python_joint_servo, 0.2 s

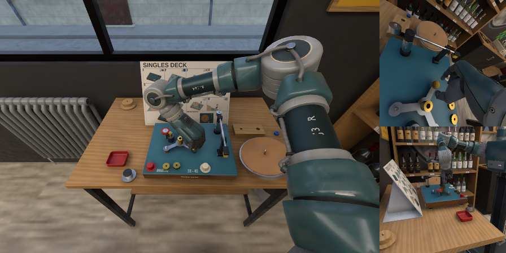R joints 107 25 -118 95 -66 105 14, 462 -124 902, -1 0 -100, -66 -75 1, 20, tips 15 22 125, 16 71 126, 6 44 74, -10 40 66, -22 39 60. Torso joints 623. Base. Camera 132 -24 1346, 68 -18 -71, -26 -97 0
arm.servo_j([1.872, 0.436, -2.059, 1.653, -1.154, 1.837, 0.243])
arm.gripper.move(0.020)
arm.move_thumb(0.015, 0.022, 0.125)
arm.move_index(0.016, 0.071, 0.126)
arm.move_middle(0.006, 0.044, 0.074)
arm.move_ring(-0.010, 0.040, 0.066)
arm.move_little(-0.022, 0.039, 0.060)
torso.move(0.623)
base.move(0.000, 0.000, 0.000)

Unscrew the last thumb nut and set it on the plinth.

arm.servo_j([1.862, 0.444, -2.061, 1.628, -1.132, 1.833, 0.281])
arm.move_index(0.015, 0.071, 0.126)
arm.move_little(-0.021, 0.039, 0.059)
